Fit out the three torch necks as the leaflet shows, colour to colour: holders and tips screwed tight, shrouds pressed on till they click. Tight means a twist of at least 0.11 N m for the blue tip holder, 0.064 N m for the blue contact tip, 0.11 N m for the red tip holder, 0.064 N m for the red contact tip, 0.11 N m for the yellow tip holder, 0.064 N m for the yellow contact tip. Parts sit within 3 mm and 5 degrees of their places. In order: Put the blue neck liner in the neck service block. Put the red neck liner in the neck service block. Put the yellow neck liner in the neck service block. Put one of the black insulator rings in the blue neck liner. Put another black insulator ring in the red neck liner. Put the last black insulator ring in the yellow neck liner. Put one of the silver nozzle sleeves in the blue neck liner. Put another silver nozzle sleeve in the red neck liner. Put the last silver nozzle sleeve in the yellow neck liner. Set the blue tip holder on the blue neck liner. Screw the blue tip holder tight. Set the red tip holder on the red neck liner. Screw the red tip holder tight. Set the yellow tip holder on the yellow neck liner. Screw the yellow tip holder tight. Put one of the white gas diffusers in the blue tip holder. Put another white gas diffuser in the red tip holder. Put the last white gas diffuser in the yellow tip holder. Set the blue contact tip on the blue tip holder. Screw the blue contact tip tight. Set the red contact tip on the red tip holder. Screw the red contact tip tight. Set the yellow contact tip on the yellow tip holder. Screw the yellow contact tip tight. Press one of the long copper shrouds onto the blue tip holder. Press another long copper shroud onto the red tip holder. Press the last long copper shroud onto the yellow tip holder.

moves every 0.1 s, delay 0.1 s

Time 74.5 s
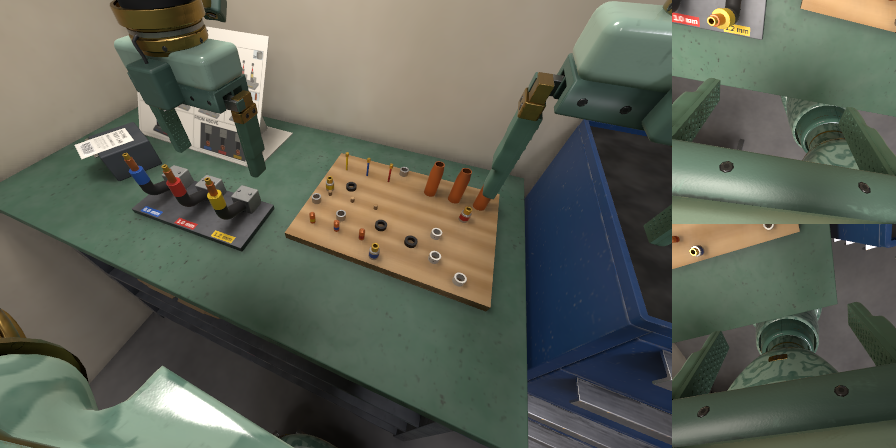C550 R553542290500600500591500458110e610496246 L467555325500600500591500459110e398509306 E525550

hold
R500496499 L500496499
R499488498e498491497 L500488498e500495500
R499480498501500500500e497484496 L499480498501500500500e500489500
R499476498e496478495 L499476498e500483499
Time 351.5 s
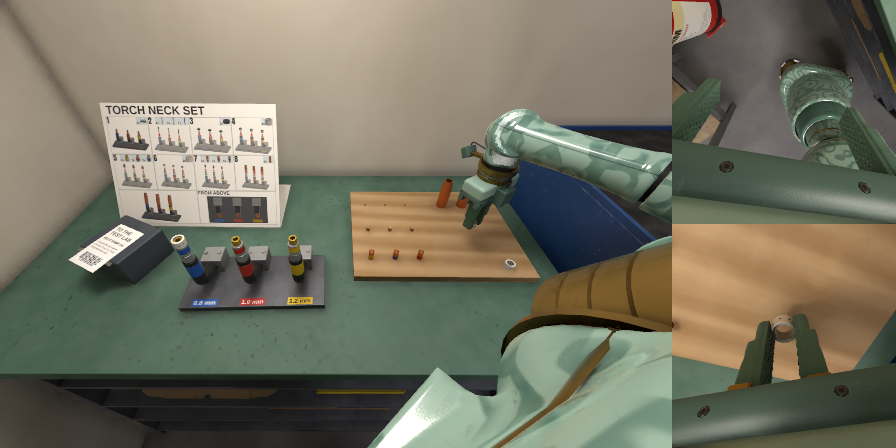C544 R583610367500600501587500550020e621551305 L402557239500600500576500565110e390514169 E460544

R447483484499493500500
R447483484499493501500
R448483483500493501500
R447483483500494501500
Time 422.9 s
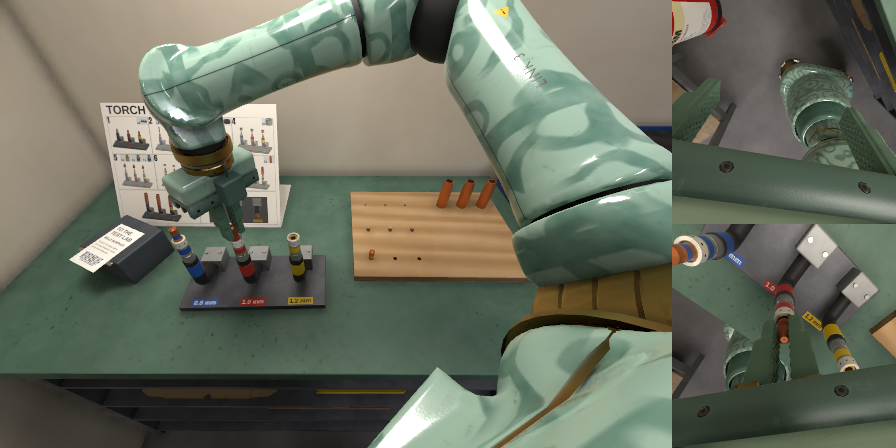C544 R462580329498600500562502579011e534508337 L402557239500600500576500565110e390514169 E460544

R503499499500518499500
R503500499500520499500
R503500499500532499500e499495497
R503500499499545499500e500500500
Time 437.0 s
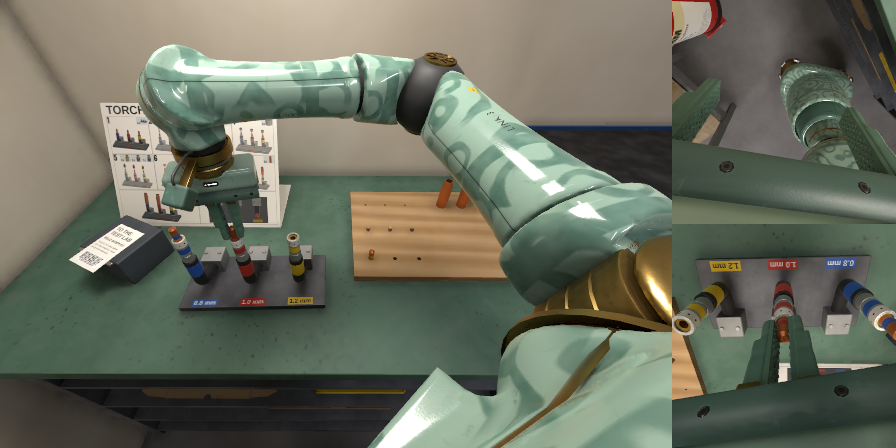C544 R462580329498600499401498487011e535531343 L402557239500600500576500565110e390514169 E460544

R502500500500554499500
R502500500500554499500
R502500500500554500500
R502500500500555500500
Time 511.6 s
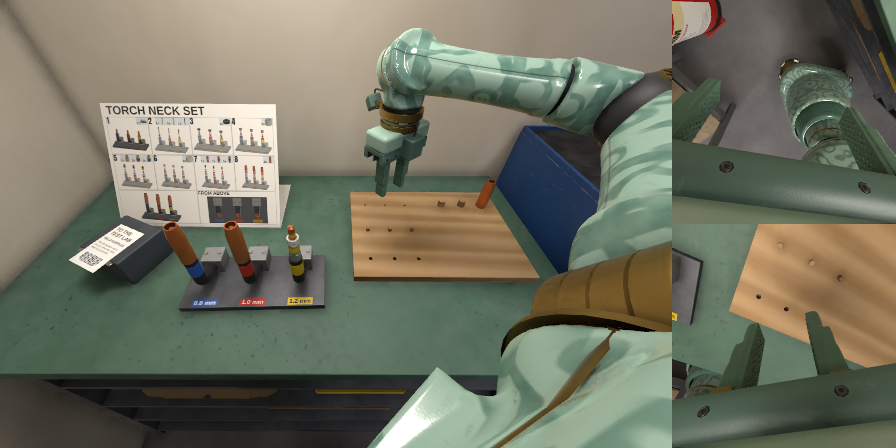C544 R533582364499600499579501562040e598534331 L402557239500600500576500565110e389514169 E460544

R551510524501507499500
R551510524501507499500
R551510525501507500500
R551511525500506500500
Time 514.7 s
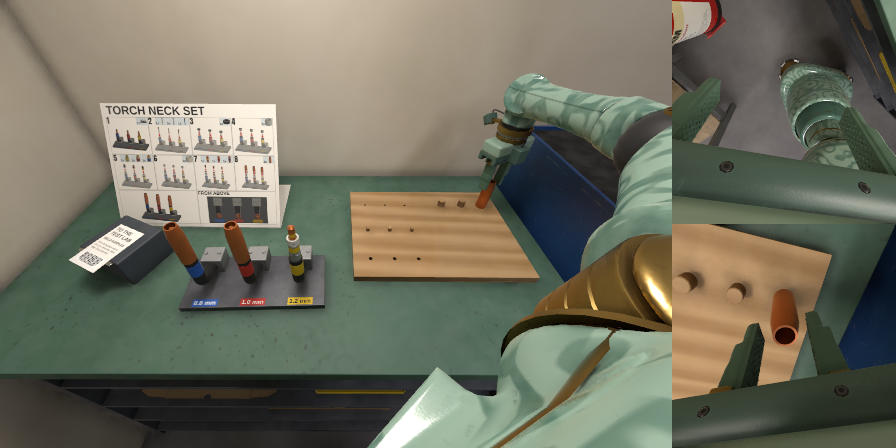C544 R604607399500600501591499542040e605541327 L402557239500600500576500565110e389514169 E460544

R500517500
R500512500
R501508499
hold
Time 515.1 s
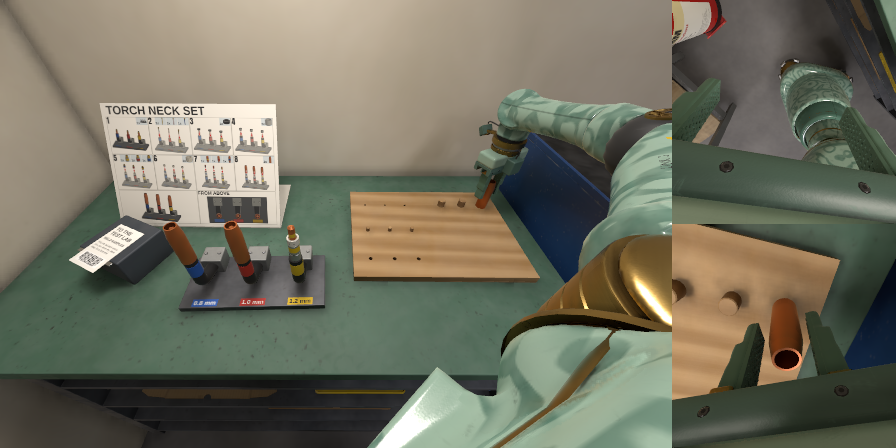C544 R604613399500600501591499542040e603542328 L402557239500600500576500565110e390514169 E460544

hold
hold
R500500500499500500461
hold
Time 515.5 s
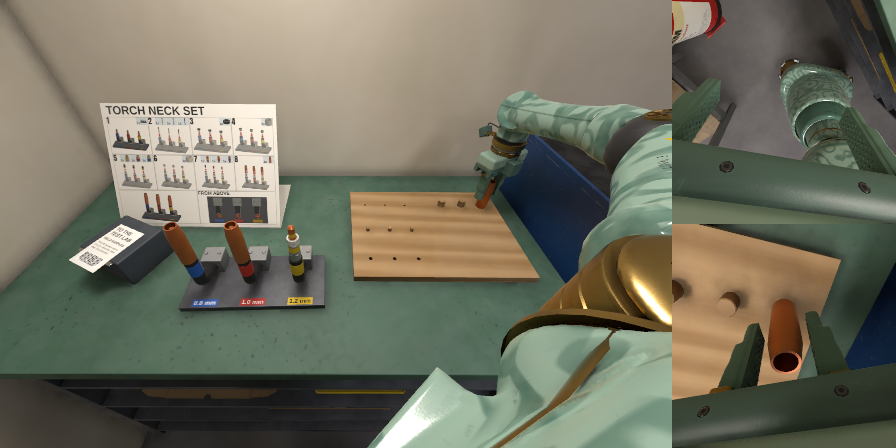C544 R604614399500600501591499542038e603542328 L402557239500600500576500565110e390514169 E460544

R500500500500500500500
hold
hold
hold
R500493500
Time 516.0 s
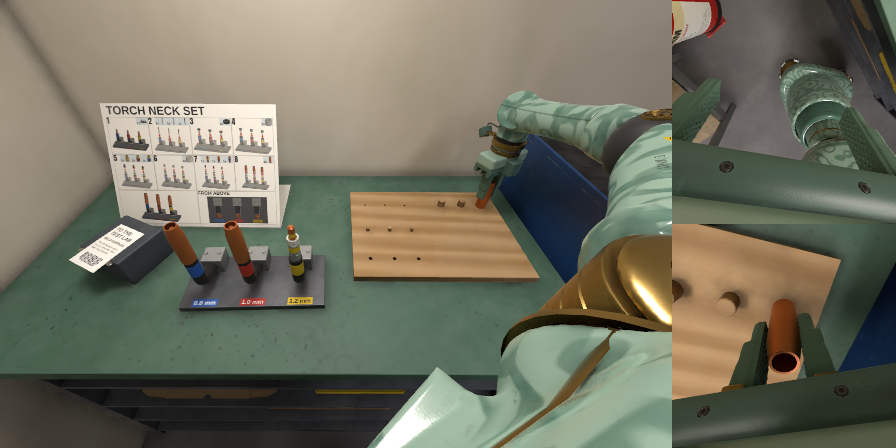C544 R604614399500600500591500542027e603542328 L402557239500600500576500565110e389514169 E460544

R500486500
R500479499
R498474498
R489469493
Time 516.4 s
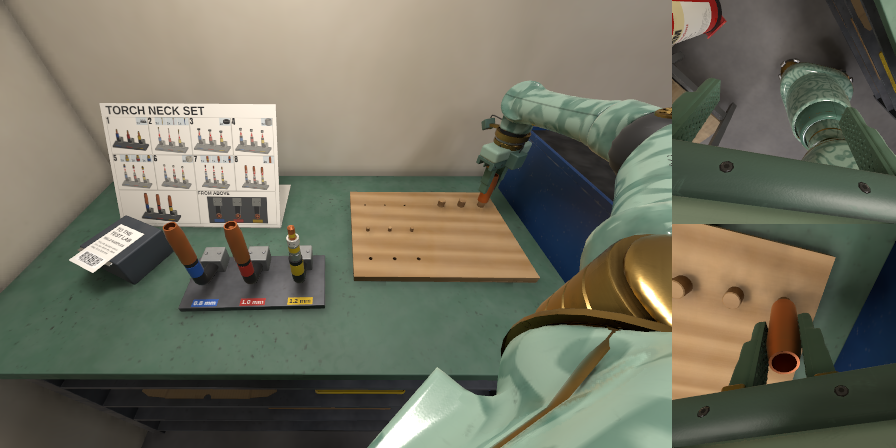C544 R604608399500600500591500542027e604542327 L402557239500600500576500565110e389514169 E460544

R478468487500499500500
R466473480500496500500
R456480475499494501500
R452484472499492501500
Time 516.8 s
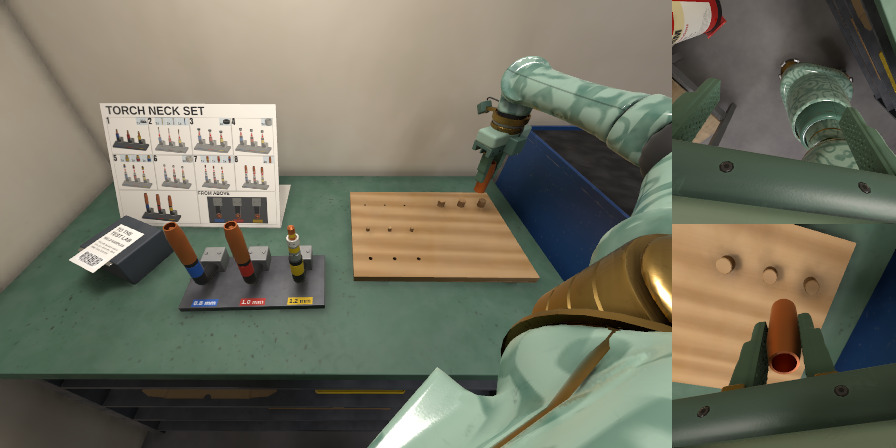C544 R595597394501600501590499545027e609541322 L402557239500600500576500565110e389514169 E460544

R450485471499492501500
R450484471499492501500
R450484471499493501500
R450485471499493501500
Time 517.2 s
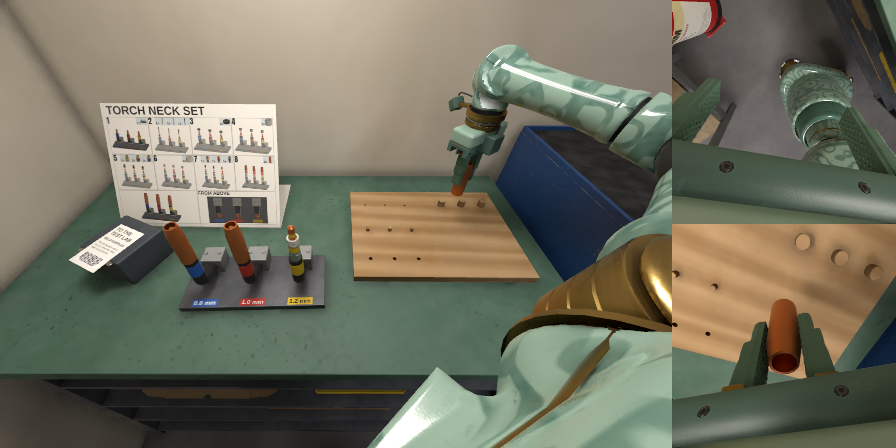C544 R575590382500600501584499554027e612540319 L402557239500600500576500565110e389514169 E460544

R451485471499492501500
R451485471499492501500
R450484471499492501500
R450485471499492500500
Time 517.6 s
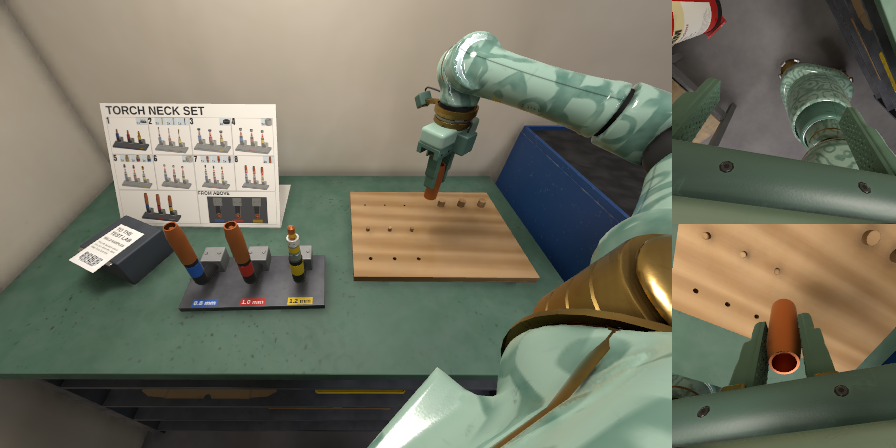C544 R553583369499600501577500564027e609539322 L402557239500600500576500565110e389514169 E460544

R450485471499492500500e478490519 Le501500500
R450484471499492501500
R450483471499493501500
R450485470499493501500
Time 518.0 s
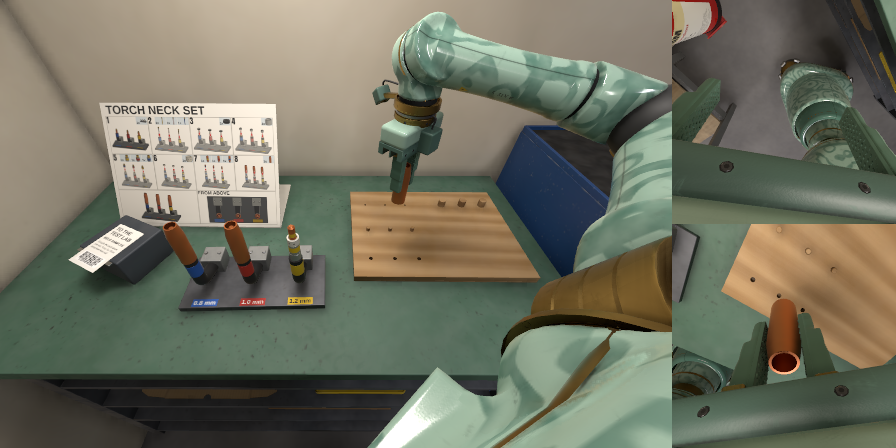C544 R533576357499600500570500572027e601535329 L402557239500600500576500565110e390514169 E460544

R451485471500492501500
R451484471500492501500
R450484471499493501500
R450484470499494501500
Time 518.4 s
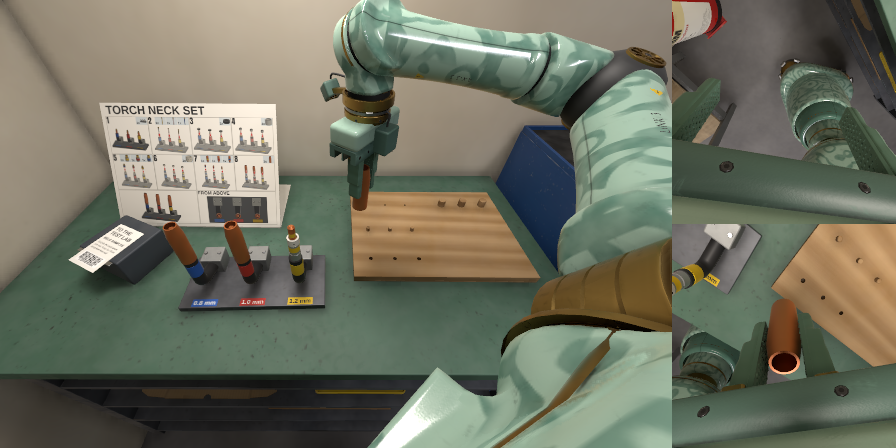C544 R512570345499600500561500579027e587529338 L402557239500600500576500565110e390514169 E460544

R452485472500496500500
R455487473
R460490477
R470496482
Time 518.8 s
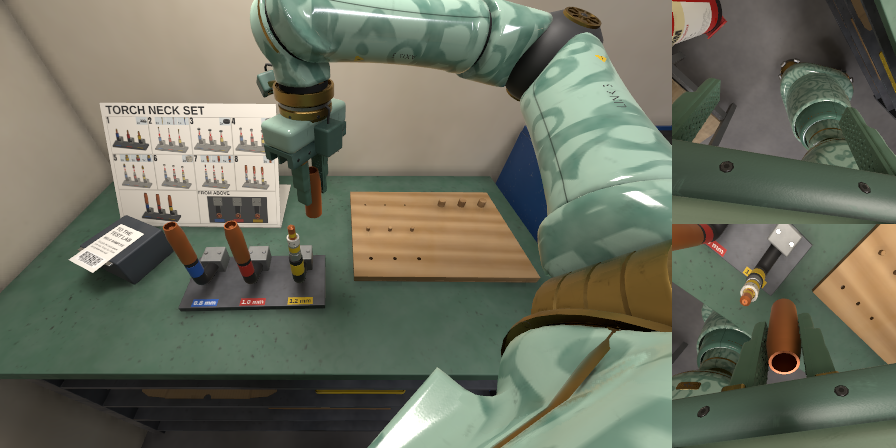C544 R495565335500600500558500582027e567521342 L402557239500600500576500565110e390514169 E460544

R481501488
R491502494499500501500
hold
hold
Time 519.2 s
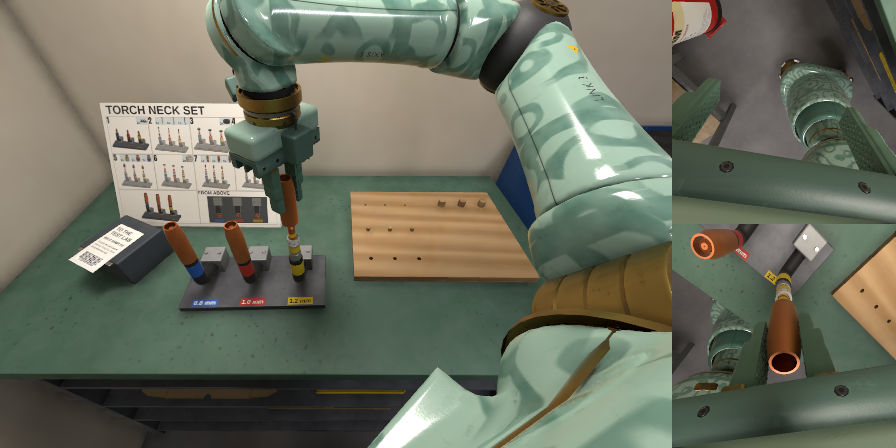C544 R486565329499600499558501582027e558519343 L402557239500600500576500565110e390514169 E460544

hold
hold
R501502499
R501505499
R501509499
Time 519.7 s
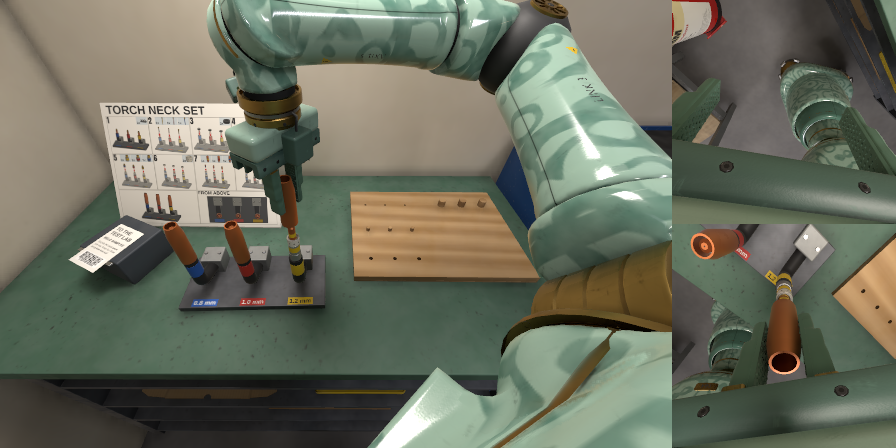C544 R486565329499600499558501582027e558519343 L402557239500600500576500565110e390514169 E460544

R501512499
R501514500
R501513500
R500510500
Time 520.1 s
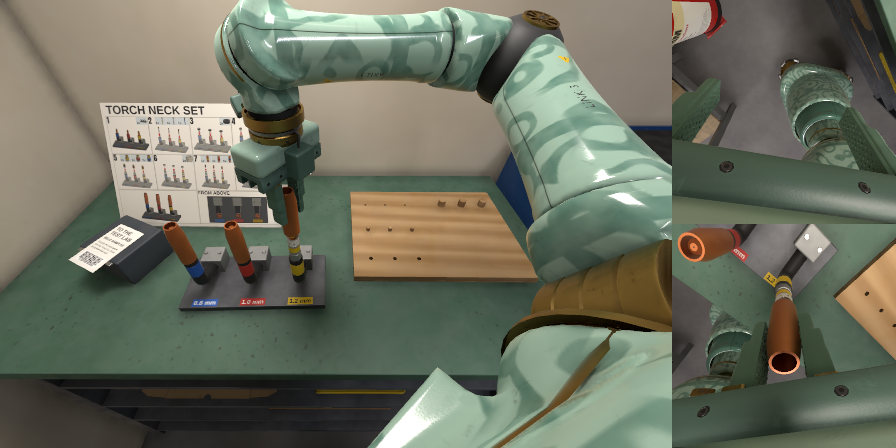C544 R486571329499600499558501582027e558522344 L402557239500600500576500565110e390514169 E460544

R500506499
R500503499
R501501499
R501500500
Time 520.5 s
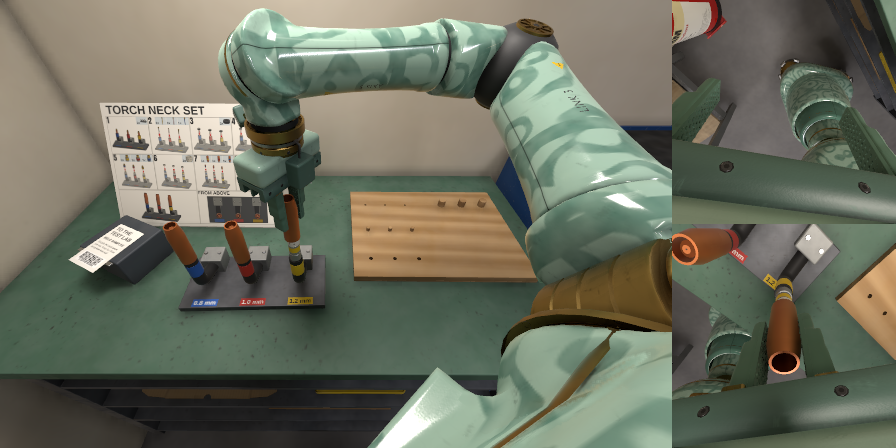C544 R486574329499600499558501582027e558524344 L402557239500600500576500565110e390514169 E460544

R501500500
hold
R500501499
hold
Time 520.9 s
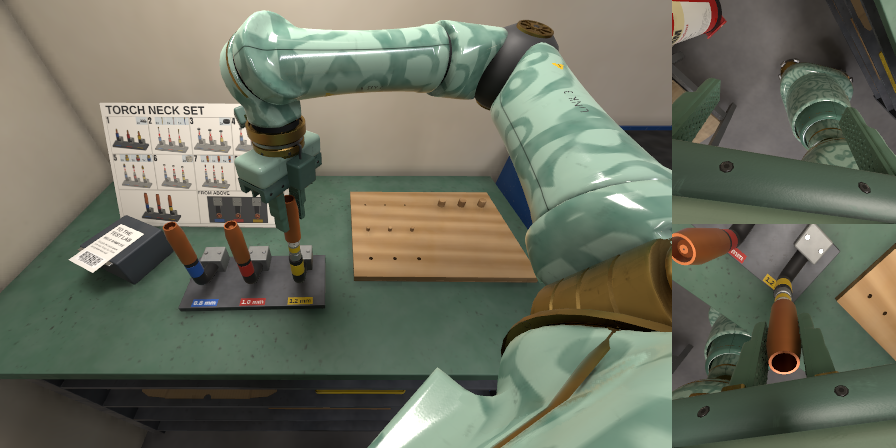C544 R486574330499600499558501582027e558524344 L402557239500600500576500565110e390514169 E460544

hold
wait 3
R500501500
R500504500
R500508500
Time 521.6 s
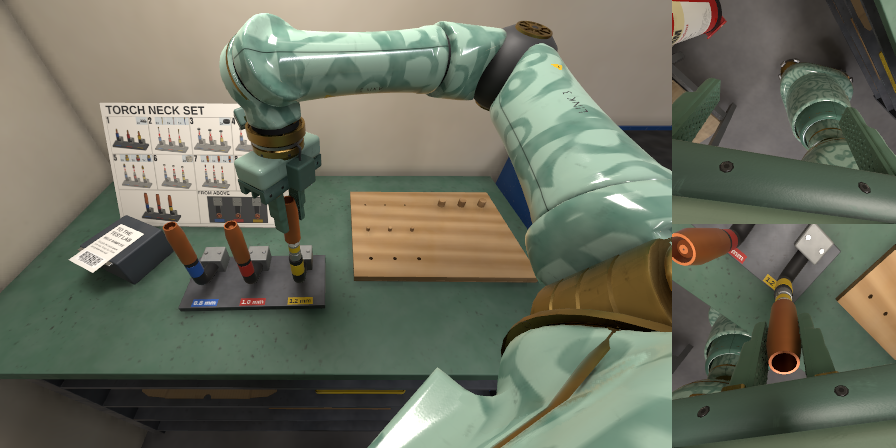C544 R486574329499600499558501582027e558524344 L402557239500600500576500565110e390514169 E460544

R501511499
R501513499
R501514500
R500510500
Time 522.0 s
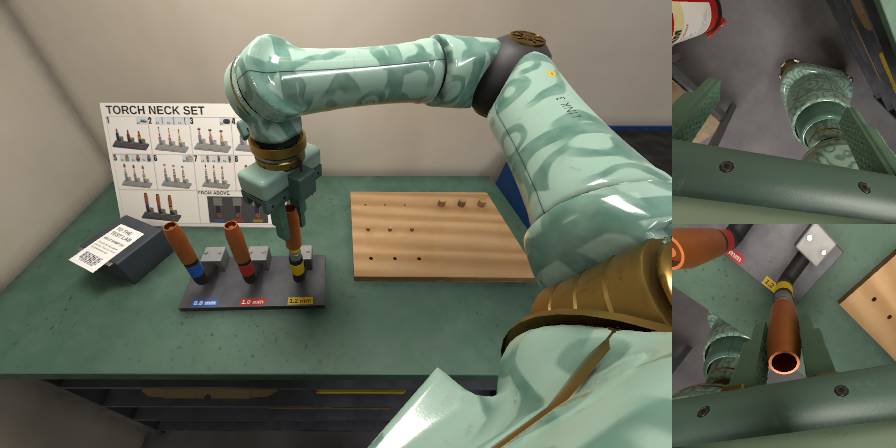C544 R486578329499600499558501582027e558527345 L402557239500600500576500565110e390514169 E460544

R500506499
R500502499
R500501500
hold
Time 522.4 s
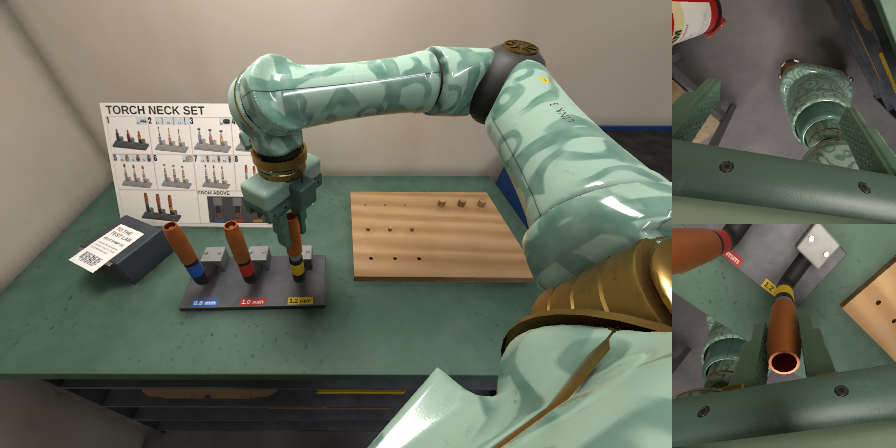C544 R486583329499600499558501582027e558529345 L402557239500600500576500565110e390514169 E460544

R501500500
R501500499
R500501499
hold
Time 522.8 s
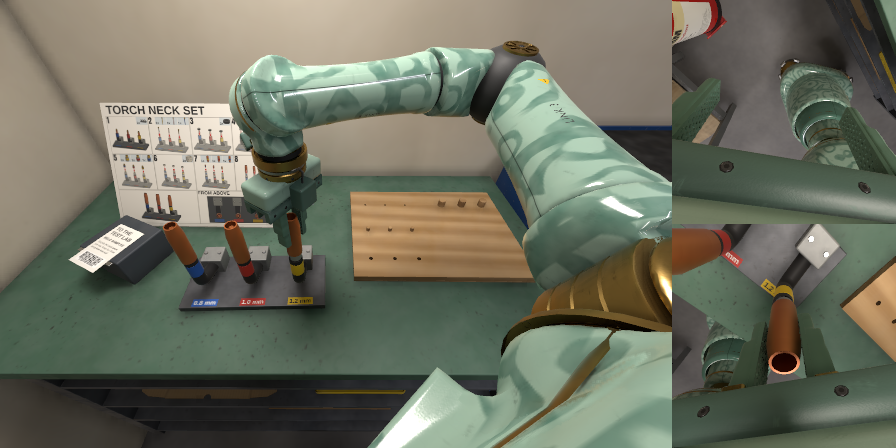C544 R486583330499600499558501582027e558529345 L402557239500600500576500565110e390514169 E460544

hold
hold
hold
hold
R501499499
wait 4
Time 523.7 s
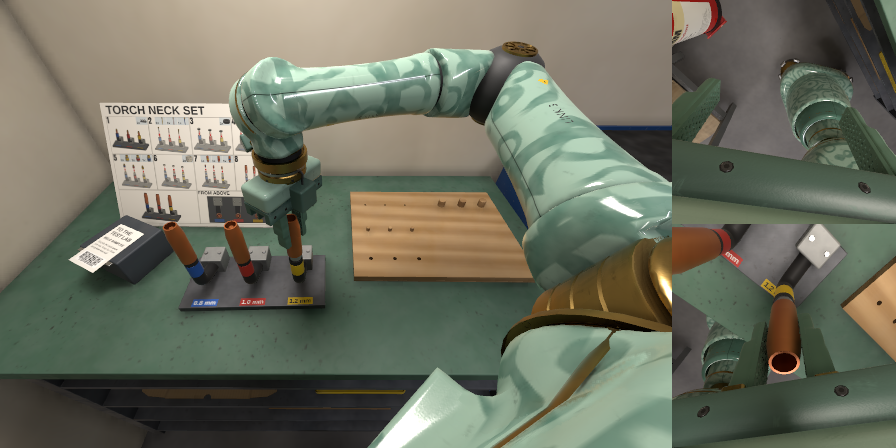C544 R486583329499600499558501582027e558529345 L402557239500600500576500565110e390514169 E460544

R501501500
R501503500
R501505499
R500507499
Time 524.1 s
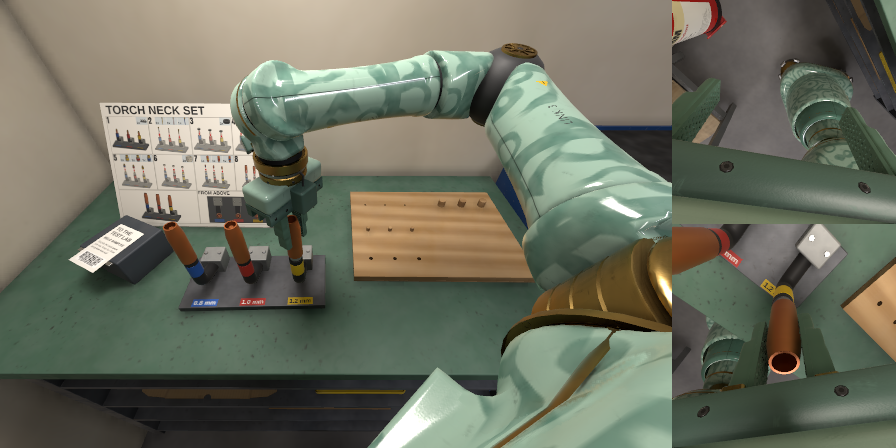C544 R486584329499600499558501582027e558530345 L402557239500600500576500565110e390514169 E460544

R500506500
R500505500
R501504500
R501505500
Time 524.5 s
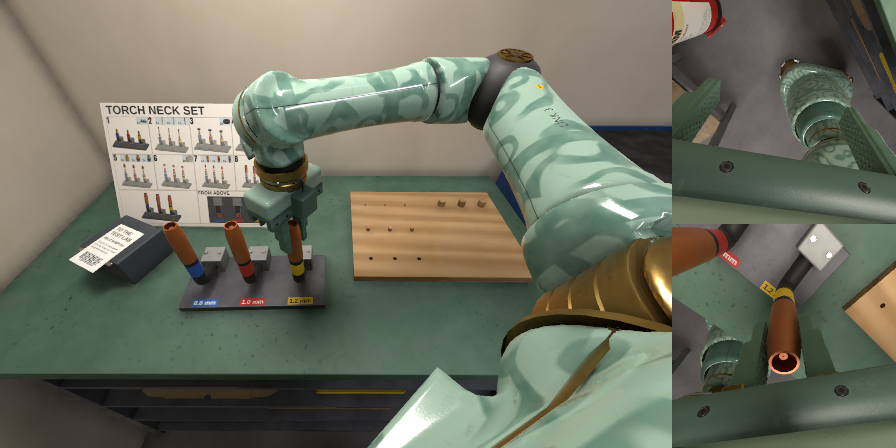C544 R486586330499600499558501582027e558531346 L402557239500600500576500565110e390514169 E460544

R501507500
R500508500
hold
hold
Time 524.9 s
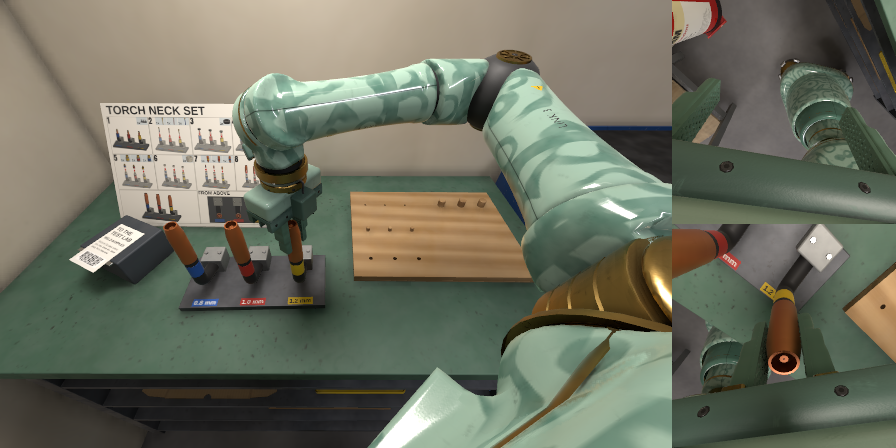C544 R486587330499600500558501581026e558531346 L402557239500600500576500565110e390514169 E460544

hold
R501504499
R501502499
R501499499
R502498499
R501497499
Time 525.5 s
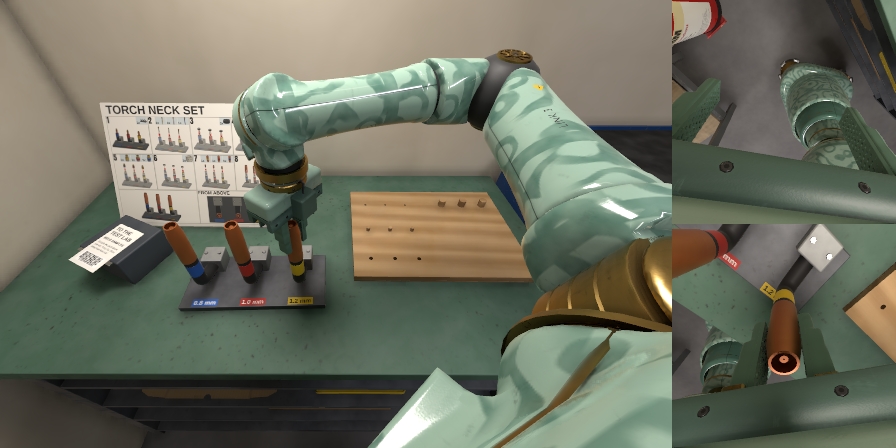C544 R486587329499600500558501581027e558531345 L402557239500600500576500565110e390514169 E460544

R501497499500499500500
hold
hold
R501499499500500500500
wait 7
R501499499500500500510
hold
